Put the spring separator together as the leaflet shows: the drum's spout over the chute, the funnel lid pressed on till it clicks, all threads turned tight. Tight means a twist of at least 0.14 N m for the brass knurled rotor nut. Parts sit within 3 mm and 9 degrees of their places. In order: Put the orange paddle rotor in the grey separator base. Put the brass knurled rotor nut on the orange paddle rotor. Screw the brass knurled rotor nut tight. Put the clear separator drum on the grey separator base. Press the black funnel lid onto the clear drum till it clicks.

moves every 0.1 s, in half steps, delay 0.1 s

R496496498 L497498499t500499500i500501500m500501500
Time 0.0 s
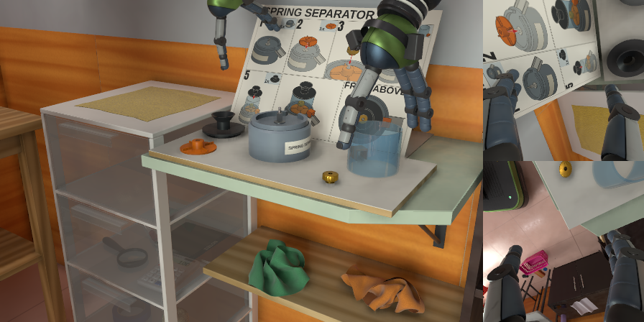C520 R547552423500600500583500555126t500425646i512574647m488574647e490466393 L500538539540588527427548451126t500575645i512426647m488426647e418476485

L492504488502510506500t500491500i500509500m500509500
L482512471506526515500t500488500i500512500m500512500
L469524448510546525500t500489500i500511500m500511500
L457536430514564534500t500489500i500511500m500511500
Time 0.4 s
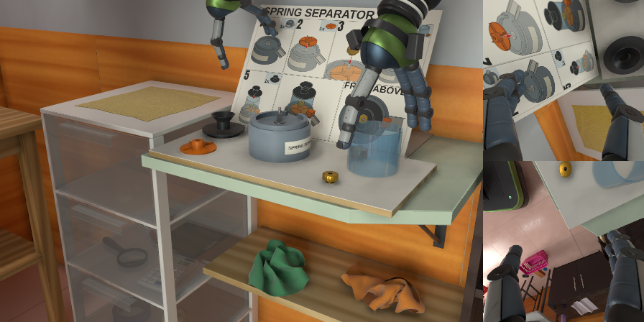C520 R547552423500600500583500555126t500425646i512574647m488574647e490466393 L498540537538589525421545458112t500565646i512436647m488436647e418476484

L450542418515576539500t500489500i500511500m500511500
L447546413511584541500t500497500i500502500m500502500
L446546411508586540500t500488501i500509501m500509501
L446548411507588539500t500499500i500500499m500500499
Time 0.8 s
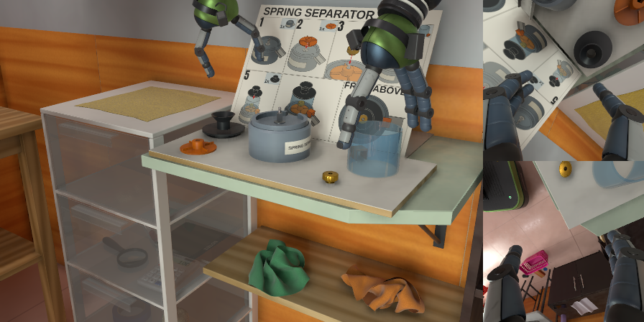C520 R547552423500600500583500555126t500425646i512574647m488574647e490466393 L491547524528595517404528499093t500556646i512445647m488445647e415481476

L446548411503590537500t500491500i500508500m500508500
L446548411502590535500t500501499i500500499m500500499
L444548412498590533500t500493499i500506500m500506500
L444548412494592531500t500503500i500499500m500499500
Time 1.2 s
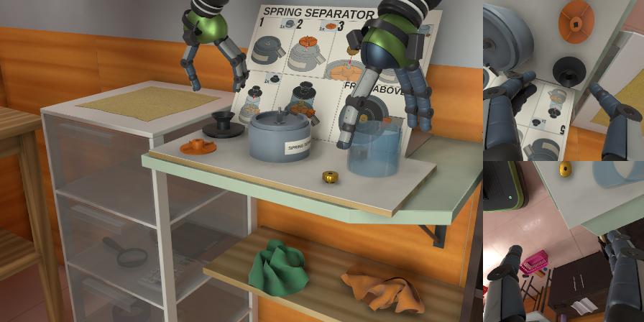C520 R547552423500600500583500555126t500425646i512574647m488574647e490466393 L482555509514599509412508548082t500549646i512450647m488450647e409487467

L452546424493580525500t500503500i500498500m500498500
L463540443494564519500
L475530464494542512500
L484522477496526508500
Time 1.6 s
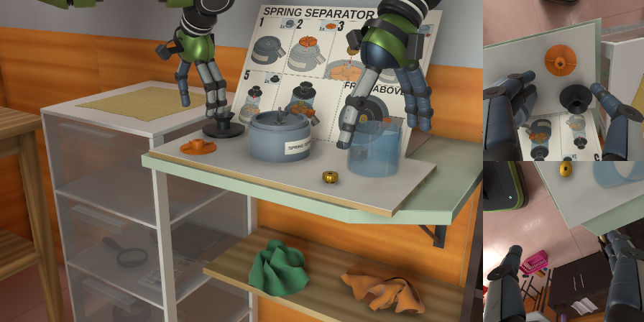C520 R546552423500600500583500555126t500425646i512574647m488574647e490466393 L475562497502600502440500580084t500551646i512450647m488450647e402492460

L492512488498514504500
L495506493
hold
hold
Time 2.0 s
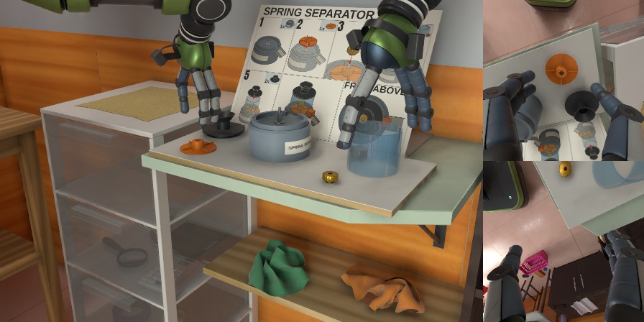C520 R547552423500600500583500555126t500425646i512574647m488574647e490466393 L473565495500600500448500585085t500551646i512449647m488449647e400493458

L497498499
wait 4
L497498499
hold
L494498499
hold
hold
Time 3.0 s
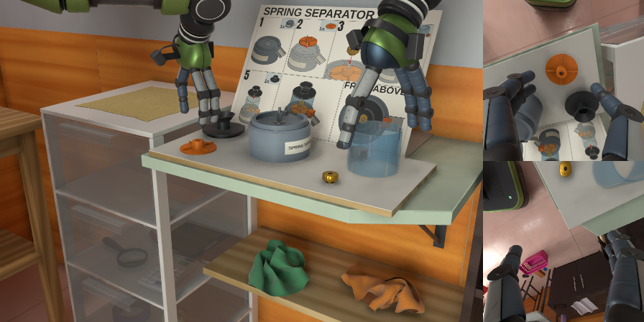C520 R547552423500600500583500555126t500425646i512574647m488574647e490466393 L473565495500600500448500585085t500551646i512449647m488449647e400493458

L497498499
hold
Lt500496500i500505500m500505500
L500502500t500489500i500512500m500512500
L500508500t500489500i500512500m500512500
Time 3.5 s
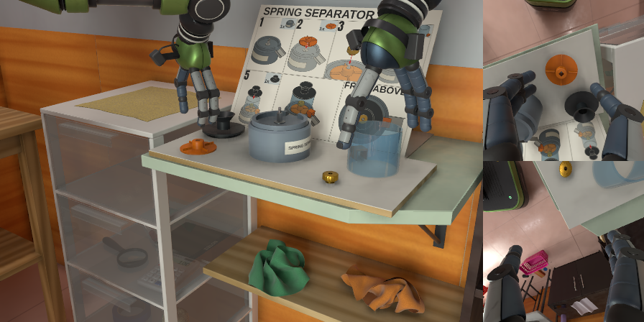C520 R547552423500600500583500555126t500425646i512574647m488574647e490466393 L473565495500600500448500585081t500549646i512452647m488452647e399494458

L499514498t500489500i500512500m500512500
L499518498t500488500i500512500m500512500
L499520498t500488500i500512500m500512500
L500524500t500497499i500502499m500502499
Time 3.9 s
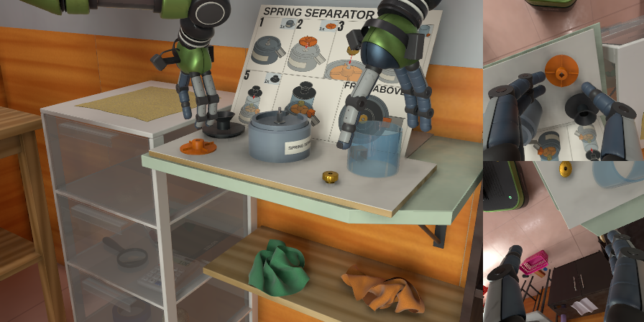C520 R547552423500600500583500555126t500425646i512574647m488574647e490466393 L473567495500600500448500585051t500535646i512467647m488467647e400493458

L500526500t500488497i500509498m500509498
L498528501t500496500i500502500m500502500
L497526499t500489498i500509499m500509499
L497524499t500502501i500501501m500501501
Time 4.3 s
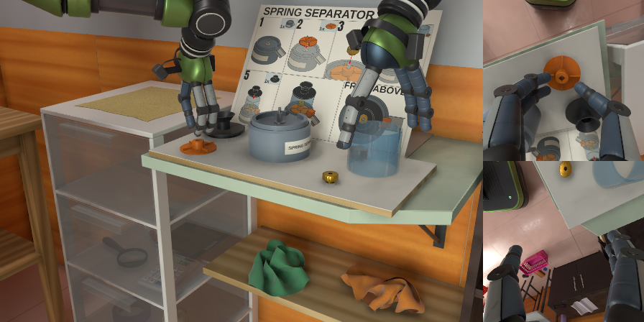C520 R547552423500600500583500555126t500425646i512574647m488574647e490466393 L474572495500600500448500585035t500525645i512473646m488473646e402493459

L497520499i500500501m500500501
L497518499
L497514499
L499510498
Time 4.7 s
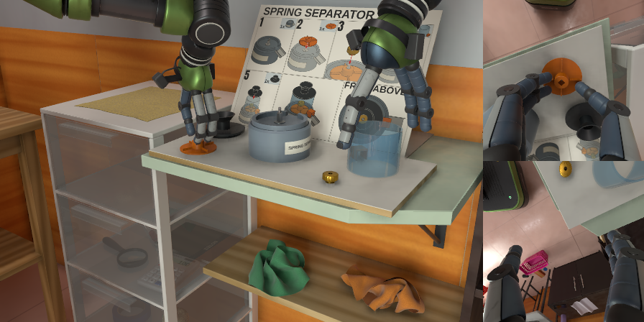C520 R547552423500600500583500555126t500425646i512574647m488574647e490466393 L473575495500600500448500585035t500527645i512475647m488475647e403492459

L497508499
L497508499
hold
hold
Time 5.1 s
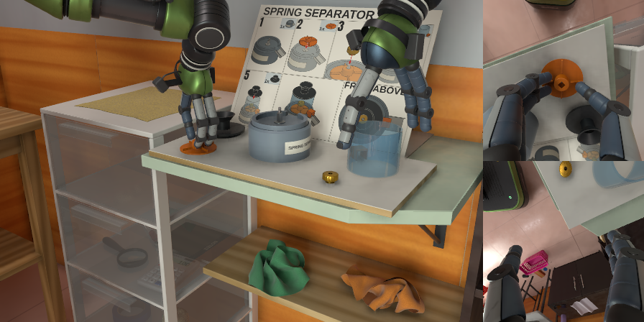C520 R547552423500600500583500555126t500425646i512574647m488574647e490466393 L473577495500600500448500585036t500527645i512474647m488474647e403492459

hold
Li500501500m500501500
Lt500495500i500506500m500506500
hold
Li500506500m500506500
Lt500495500i500506500m500506500
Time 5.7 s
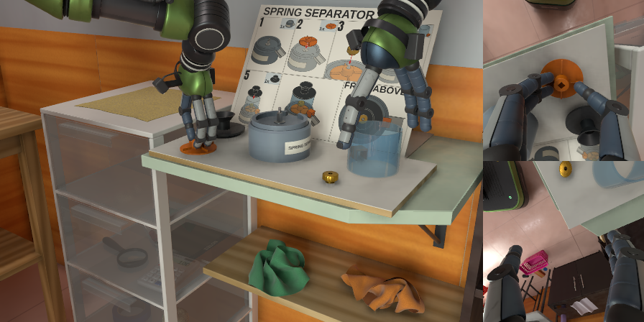C520 R547552423500600500583500555126t500425646i512574647m488574647e490466393 L473577495500600500448500585028t500524645i512478647m488478647e404492459

Li500506500m500506500
Lt500495500i500506500m500506500
Lt500495500i500506499m500506499
Lt500499500i500502499m500502499
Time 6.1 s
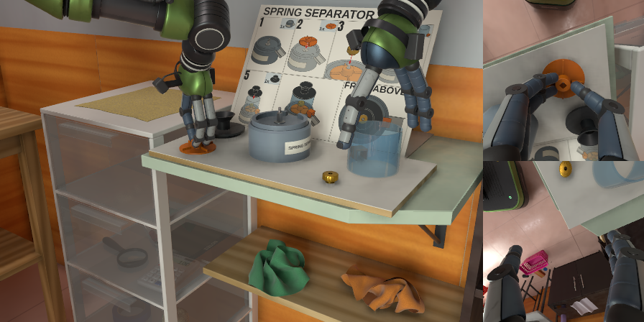C520 R547552423500600500583500555126t500425646i512574647m488574647e490466393 L473577495500600500448500585017t500519646i512485647m488485647e404492459

Lt500496498i500504498m500504498
Lt500492496i500506497m500506497
Lt500490496i500508497m500508497
hold
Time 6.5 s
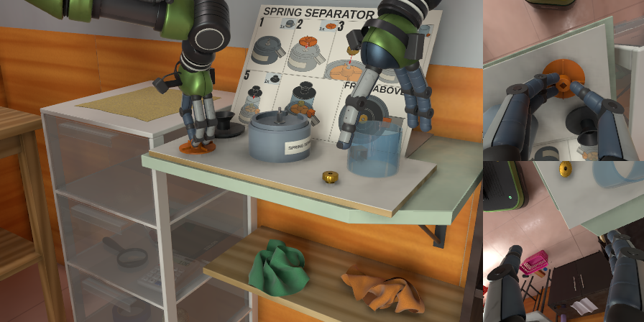C520 R547552423500600500583500555126t500425646i512574647m488574647e490466393 L473577495500600500448500585015t500518645i512486646m488486646e404492459

L502482499499504498500
L508456497499506498500
L528428495500514500500
L556410490500520500500
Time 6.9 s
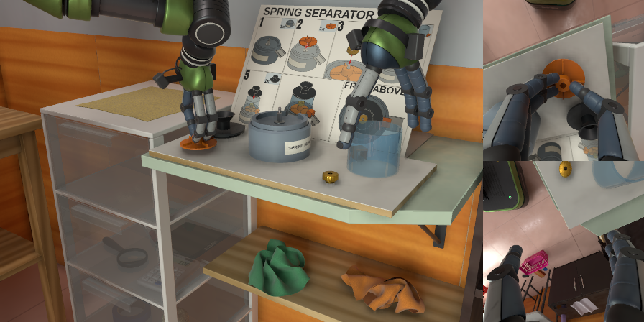C520 R547552423500600500583500555126t500425646i512574647m488574647e490466393 L474574495500600500449500586015t500518645i512486646m488486646e403492459

L583402486500528500500
R496498498 L597400486500530500500
L603400484500532500500
L602400483500532500500
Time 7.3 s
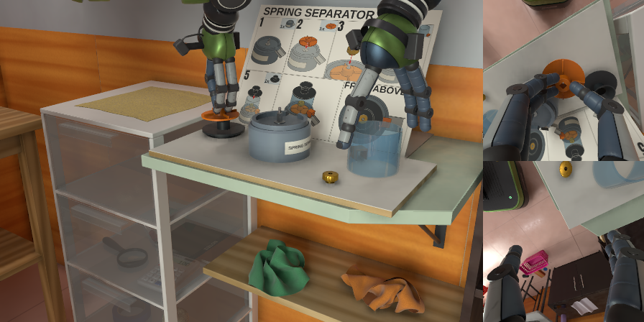C520 R546552423500600500583500555126t500425646i512574647m488574647e490466393 L488558493500600500463500593015t500518645i512486646m488486646e408489459

L602400483500532500500
L602400483500532500500
L592408485500528500500
L577422488499524498500
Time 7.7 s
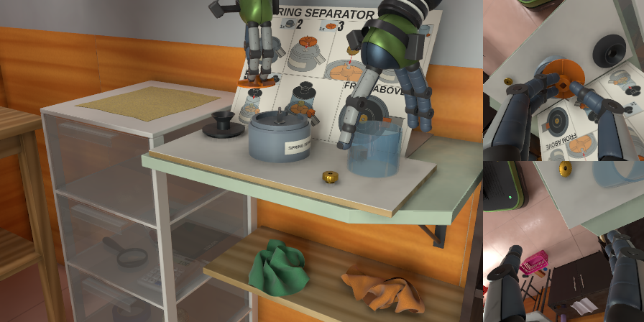C520 R547552423500600500583500555126t500425646i512574647m488574647e490466393 L505542490500600500480500598015t500518645i512486646m488486646e421481459

L550446492499516498500
L525470495
hold
hold
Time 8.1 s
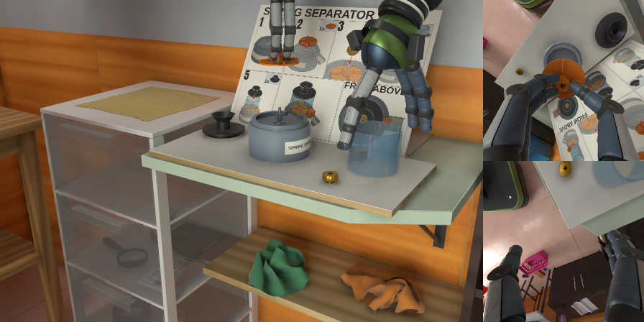C520 R547552423500600500583500555126t500425646i512574647m488574647e490466393 L514534488500600499489500599015t500518645i512486646m488486646e429475459

hold
hold
hold
R494502499e505498504 L497504502
R494514499e505510504 L497516502e506512501
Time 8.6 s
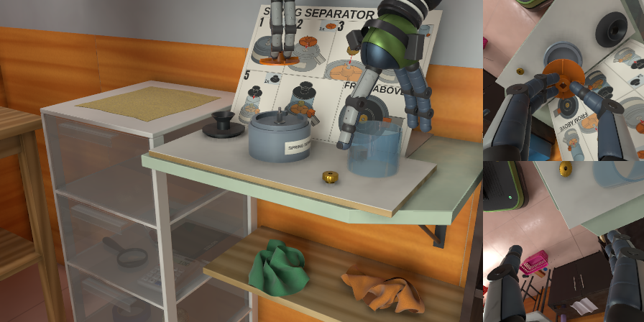C520 R547552423500600500583500555126t500425646i512574647m488574647e490466393 L514534488500600499489501599015t500518645i512486646m488486646e429474459

R494534499e508526504 L496534501e506530501
R494552499e512532506 L497552499e506542501
R497562499e516532509 L497562499e506548501
R497562499e513536508 L497564499e506550501
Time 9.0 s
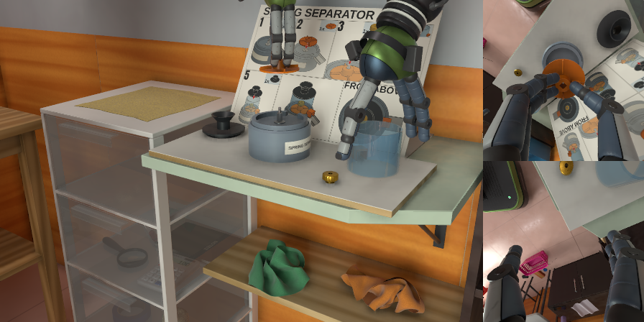C520 R546557423500600500583500555126t500425646i512574647m488574647e490470393 L514539488500600499489501599015t500518645i512486646m488486646e429479459

R497556499e509542506 L497558499e506552501
R494550499e504552502 L496554501e506552501
R494540499e496560498 L496544501e504552502
R494526499e496548498 L496528501e504538502
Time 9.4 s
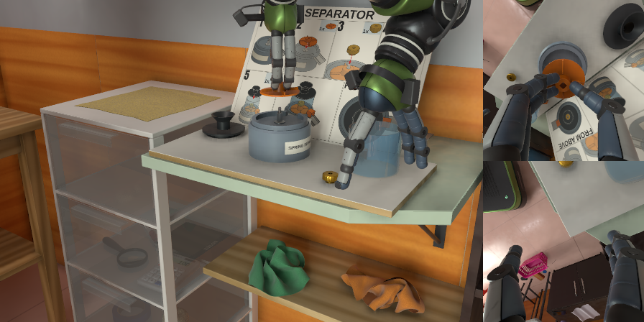C520 R547567423500600500583500555126t500425646i512574647m488574647e491478394 L514549488500600499489501599015t500518645i512486646m488486646e430488459

R494510499e499526498
Re504504502
hold
hold
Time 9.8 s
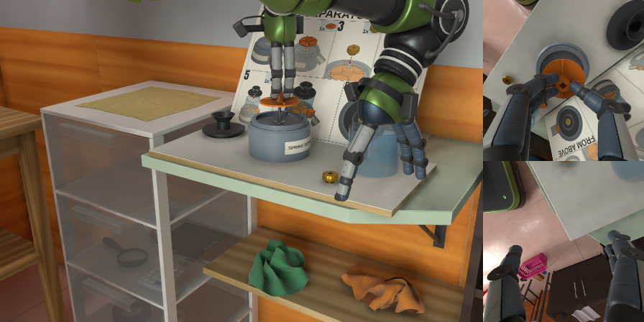C520 R547571423500600500583500555126t500425646i512574647m488574647e490485393 L514553489500600499489501599015t500518645i512486646m488486646e429494459

L497500499502502499500
L498504497503504501500
L499508496503506501500
L499510496
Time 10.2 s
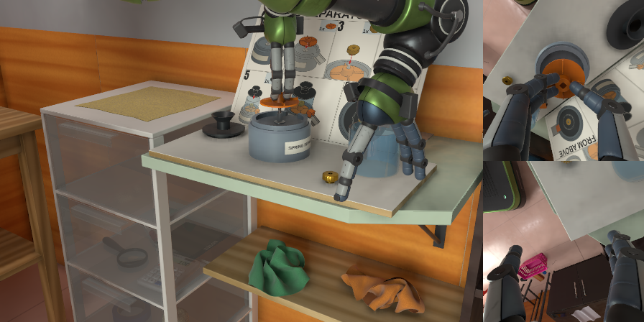C520 R546571423500600500583500555126t500425646i512574647m488574647e490485393 L514553488500600500490500600015t500518645i512486646m488486646e429494458

L498512497
L497512499
L496514501
L496512501
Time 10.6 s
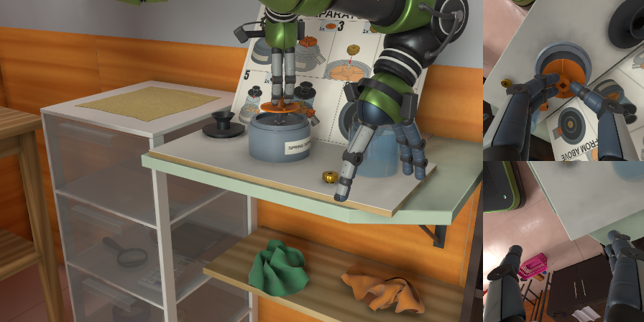C520 R547571423500600500583500555126t500425646i512574647m488574647e490485393 L514556488500600501492499600015t500518645i512486646m488486646e429494458

L496512501
L496514501
L497514499
L497514499
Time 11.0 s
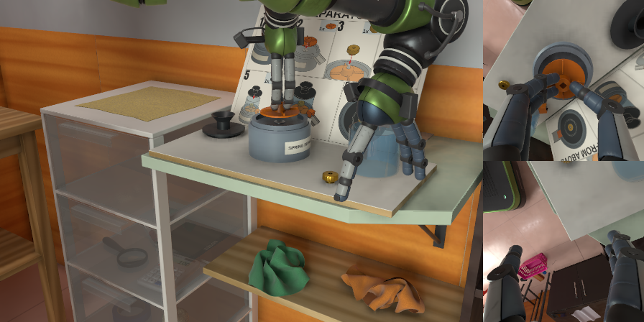C520 R546571423500600500583500555126t500425646i512574647m488574647e490485393 L514558488500600501492499600015t500518645i512486646m488486646e430493458

L497512499
L497512499
L496512501
L496512501
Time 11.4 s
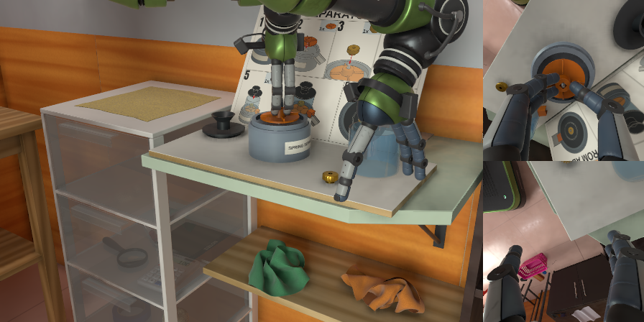C520 R547571423500600500583500555126t500425646i512574647m488574647e490485393 L514560488500600501492499600015t500518645i512486646m488486646e430493458

L496512501
hold
hold
hold
hold
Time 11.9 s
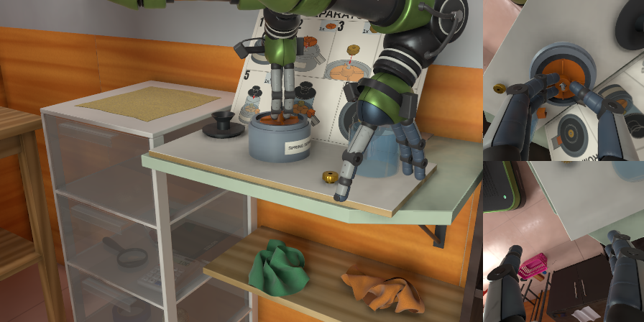C520 R546571423500600500583500555126t500425646i512574647m488574647e490485393 L514562488500600501492499600015t500518645i512486646m488486646e430493458

Rt500506500i500494500m500494500 Lt500495499i500505499m500504499
Rt500512500i500488500m500488500 Lt500499500i500501500m500501500
Rt500511500i500489500m500489500 Lt500501500i500499500m500499500
Rt500511499i500490499m500490499 Lt500503500i500497500m500497500
Rt500511499i500489499m500489499 Lt500504500i500496500m500496500
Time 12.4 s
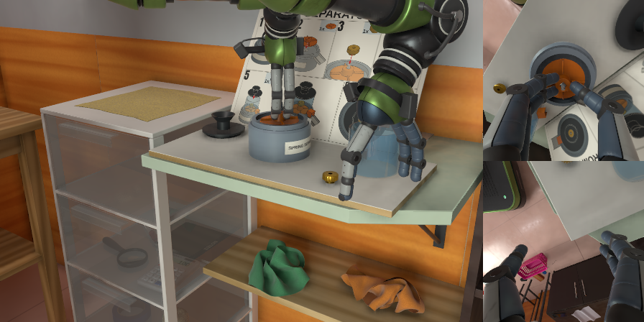C520 R546571423500600500583500555110t500436646i512563647m488563647e490485393 L514562488500600501492499600016t500519645i512485647m488485647e430493458

Rt500511500i500489500m500489500 Lt500507500i500491500m500491500
Rt500503500i500498500m500498500 Lt500508501
Rt500511501i500491501m500491501 Lt500508501i500495500
Rt500501500i500499500m500499500 Lt500507501
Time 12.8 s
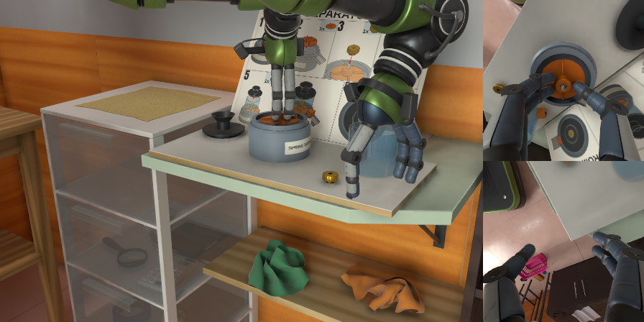C520 R547571423500600500583500555088t500447646i512552647m488552647e490485393 L514562488500600501492499600029t500524645i512478647m488478647e430493458

Rt500510500i500492500m500492500
Rt500499500i500499500m500499500
Rt500499500
Lt500500501
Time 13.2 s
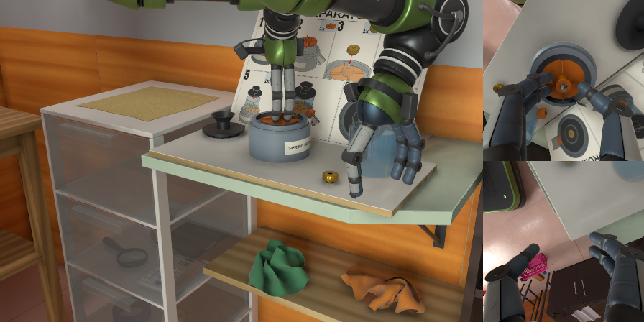C520 R546571423500600500583500555075t500454646i512547647m488547647e490485393 L514562488500600501492499600038t500531646i512476647m488476647e430493458

Lt500496500
Lt500496499i500502499m500503499
Lt500492498i500505499m500506499
R497496499500494500500 L497488499t500491497i500506498m500506498
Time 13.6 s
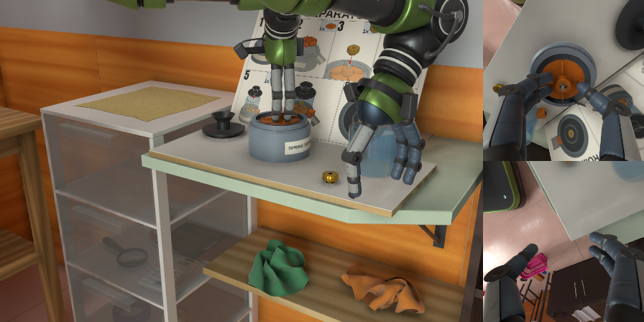C520 R546571423500600500583500555079t500451646i512547647m488547647e490485393 L514562488500600501492499600035t500529646i512476647m488476646e430493458

R500494500500476500500 L497464499t500499501i500498501m500497501
R502492503500456500500 L484444511500498500500t500502501i500496501m500495501
R502490503500432500500 L450448537500492500500
R495488513499418498500 L415462564500488500500
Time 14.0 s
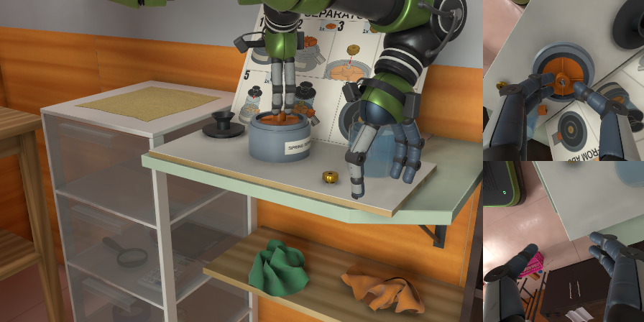C520 R547571423499600500577500564079t500451646i512547647m488547647e490484394 L514558488500600501492499600029t500524645i512478646m488477646e429494458

R480486531499410498500 L390480581500486500500
R465484551499406498500 L379488589498486501500
R457482564500406500500 L377494590498484501500
R455482568500404500500 L377496590498484501500
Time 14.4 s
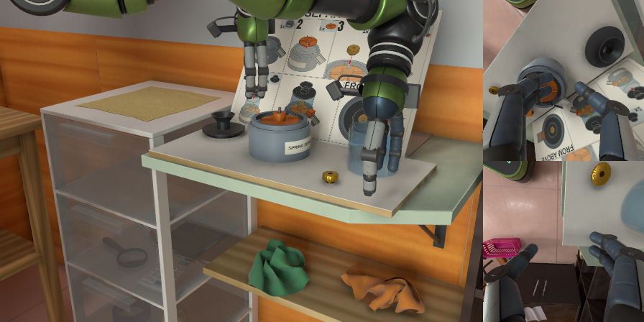C520 R546569427500600500539500592079t500451646i512547647m488547647e483490396 L499553499500600501485499599032t500525645i512476647m488476646e417503462

R456482570500406500500 L379496589500484500500
R457484571499406498500 L379496589500486500500
R458484570499406498500 L379496586501486502500
R462488565500410500500 L386496581501486502500
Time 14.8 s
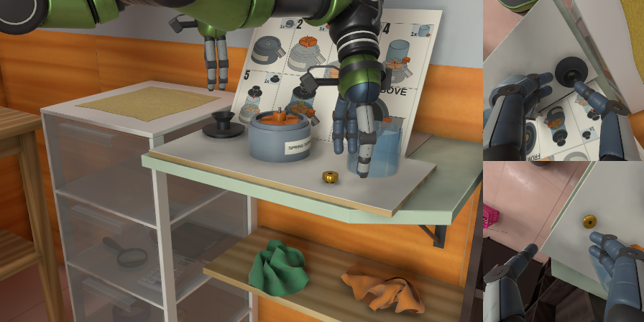C520 R539567439500600500486500599079t500451646i512547647m488547647e473496399 L479553514501600500476500597032t500525645i512476647m488476646e404510465

R469496553500424500500 L402496570501488502500
R477504538500444500500 L427496553500490500500
R488504521502468499500 L457498530
hold
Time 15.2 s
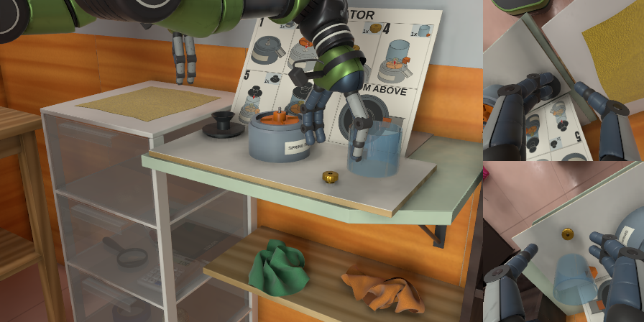C520 R533566449500600499444500583079t500451646i512547647m488547647e465500400 L463552527500600500469500595032t500525645i512476647m488476646e395513467

L494498502
hold
hold
hold
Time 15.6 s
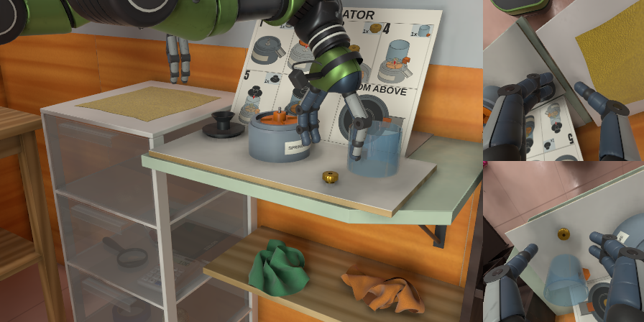C520 R533566450500600500439500579079t500451646i512547647m488547647e464501400 L460552528500600500468500595032t500525645i512476647m488476646e393513467

hold
R497498495
hold
hold
hold
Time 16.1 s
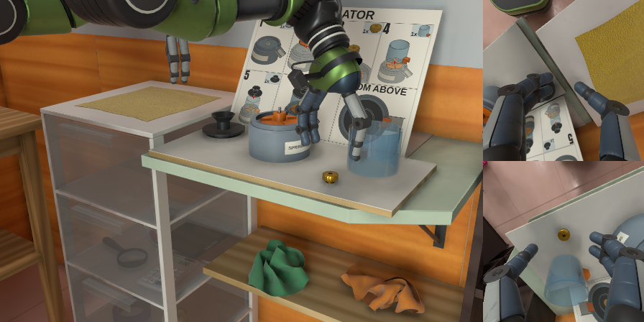C520 R533566449500600500439500579079t500451646i512547647m488547647e464501399 L460552528500600500468500595032t500525645i512476647m488476646e393513467

R499504498t500502500i500498500m500498500
R499512498t500510500i500490500m500490500
R499520498t500511500i500489500m500489500
R499526498t500511500i500489500m500489500
R501532497t500512500i500488500m500488500
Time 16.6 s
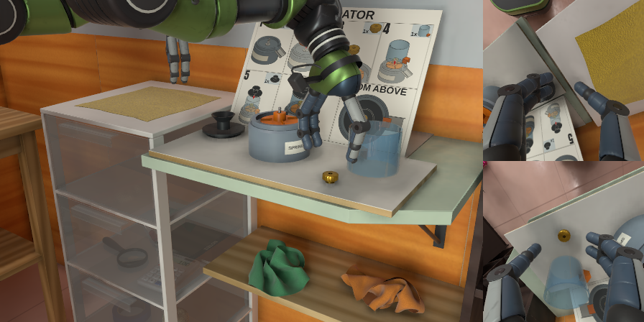C520 R533568449500600500439500579065t500458646i512540647m488540647e464501399 L460552528500600500468500595032t500525645i512476647m488476646e394513467

R501536497t500504499i500497499m500497499
R499536498t500512497i500490498m500490498
R499532498t500502499i500498499m500498499
R499528498t500510498i500492499m500492499
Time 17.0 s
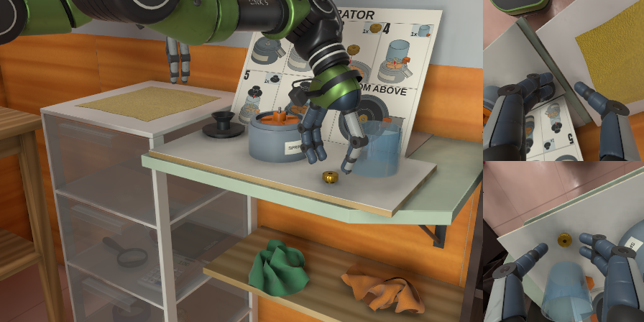C520 R533574449500600500439500579045t500469645i512531646m488531646e465500400 L460552528500600500468500595032t500525645i512476647m488476646e394513467

R499522498t500499501i500500501m500500501
R499516498t500504500i500496500m500496500
R499512498t500496502i500502501m500502501
Rt500497501
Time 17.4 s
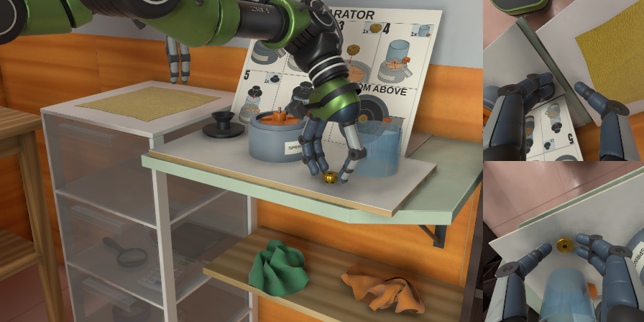C520 R533578449500600500439500579036t500474644i512527646m488527646e466499401 L460552528500600500468500595032t500525645i512476647m488476646e393513467

hold
hold
hold
Rt500504500i500495500m500495500
Rt500505500
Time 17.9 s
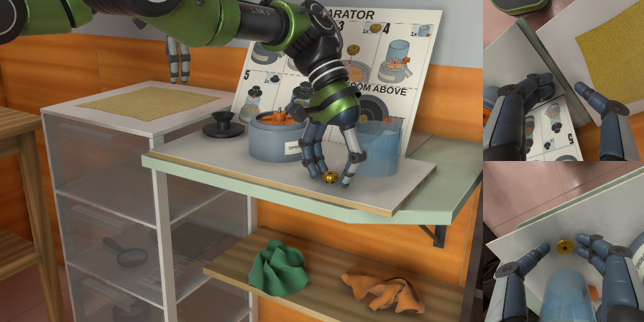C520 R533579449500600500439500579040t500471645i512528647m488528647e466498402 L460552528500600500468500595032t500525645i512476647m488476646e393513467

Rt500505500i500495500m500495500
Rt500505500i500495500m500495500
Rt500505500i500495500m500495500
Rt500505500i500495500m500495500
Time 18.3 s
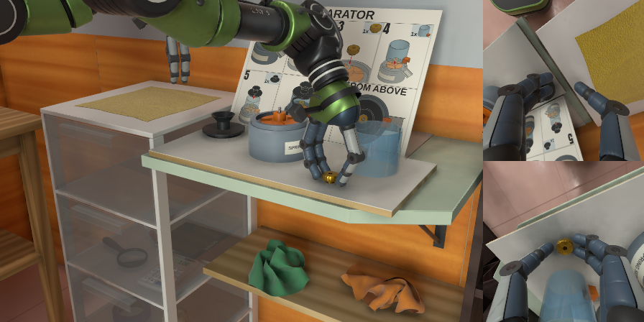C520 R533579449500600500439500579027t500477645i512521647m488521647e466498402 L460552528500600500468500595032t500525645i512476647m488476646e393513467

Rt500505500i500495500m500495500
Rt500505500i500495500m500495500
Rt500501500i500495500m500499500
Rt500503499i500498499m500497499
Rt500507497i500495498m500494498
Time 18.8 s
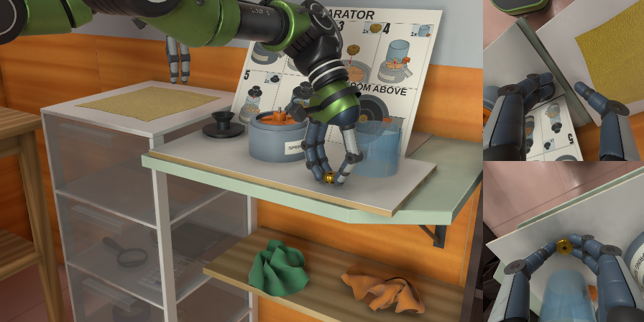C520 R533579449500600500439500579019t500481646i512516647m488518647e466498402 L460552528500600500468500595032t500525645i512476647m488476646e394513467

Rt500510496i500493497m500492497
R498494497500498500500
R497472499500488500500m500491497
R493446507499476498500i500493497
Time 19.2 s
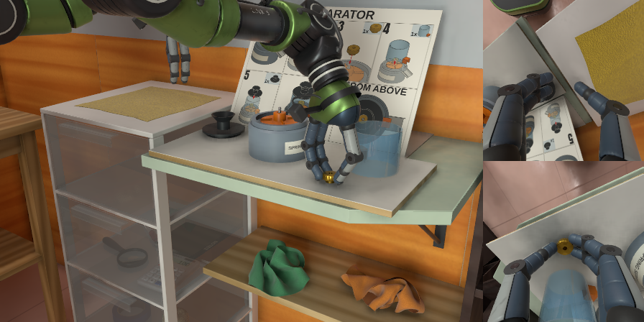C520 R533579449500600500438500579017t500483645i512516647m488517647e466498402 L460552528500600500468500595032t500525645i512476647m488476646e394513467

R481426532500452500500t500509497
R466422560500430500500
R455424587500414500500
R445430604500406500500
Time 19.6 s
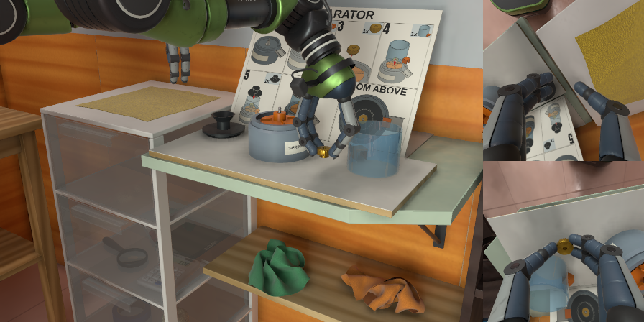C520 R530568455500600500419500558017t500483645i512516646m488517647e462502399 L460552528500600500468500595032t500525645i512476647m488476646e393513467

R444434612500406500500t500510497i500492498m500491497
R440438614500404500500
R444442612500406500500
R446450605500408500500t500510496i500491497m500490497
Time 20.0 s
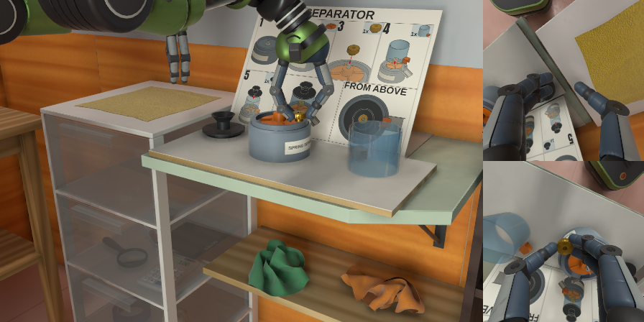C520 R521557474500600499400500508017t500483645i512516647m488517647e456502403 L460552529500600500468500595032t500525645i512476647m488476646e394513467

R460472579502424499500
R472496551503444501500
R485510525503464501500
R492510510503478501500
